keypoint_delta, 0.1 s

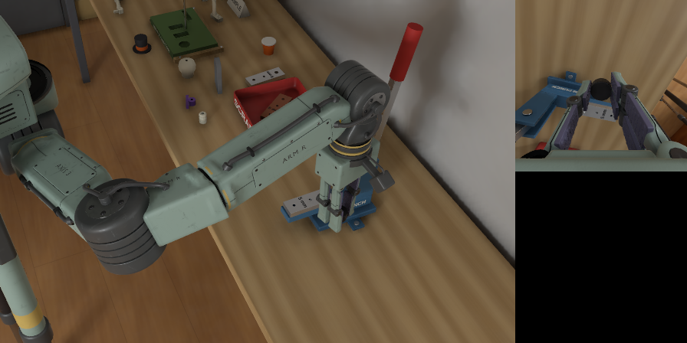R 145 823 723, 0 100 0, -77 0 -63, 28. Base. Camera 927, 1 71 70, 100 -1 0

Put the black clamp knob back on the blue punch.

R492498534474501487526501514
